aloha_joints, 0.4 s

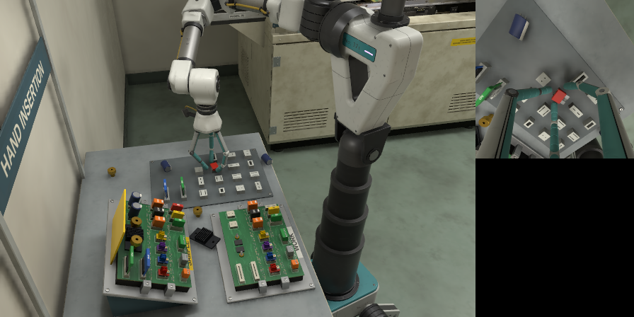R joints 98 67 -122 121 -102 66 56, 355 -261 25, 0 0 -100, -100 0 0, 34, tips 0 -13 199, 24 14 200, -26 14 200. Torso joints 428. Base. Camera 758 748 892, -35 -71 -61, -89 45 -1
[1.702, 1.162, -2.136, 2.113, -1.776, 1.160, 0.976, 0.20, 0.000, -0.013, 0.199, 0.024, 0.014, 0.200, -0.026, 0.014, 0.200, 0.428, 0.000, 0.000, 0.000]

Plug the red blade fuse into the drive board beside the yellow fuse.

[1.629, 1.182, -2.038, 2.116, -1.785, 1.204, 0.965, 0.20, 0.000, -0.015, 0.200, 0.025, 0.014, 0.200, -0.025, 0.015, 0.200, 0.435, 0.000, 0.000, 0.000]
